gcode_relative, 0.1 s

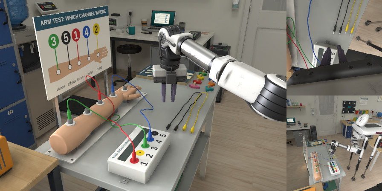R 691 197 159, 3 -6 -100, -81 -58 1, 21. Base. Camera 349 920 540, 48 -77 -42, -85 -53 0

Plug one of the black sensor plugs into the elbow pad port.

G91 G1 X2.7 Y-6.8 Z-3.3 A2.3 B1.7 C-2.4 S21.3
